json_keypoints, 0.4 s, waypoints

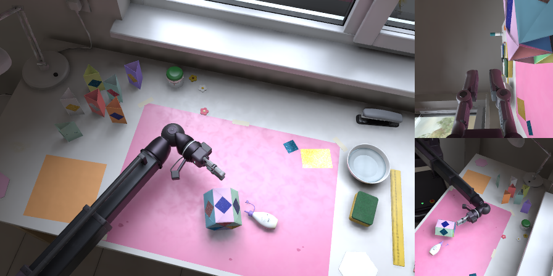R 913 124 128, 28 -96 1, 1 -1 -100, 13. Camera 662 -180 1174, 24 37 -90, 85 -52 1
{"arm": {"points": [878.4, 239.1, 126.8, 912.4, 124.2, 144.3, 912.7, 123.9, 111.3]}}

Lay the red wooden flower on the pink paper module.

{"arm": {"points": [878.3, 247.0, 126.6, 917.5, 133.8, 147.5, 915.5, 132.8, 107.6]}}
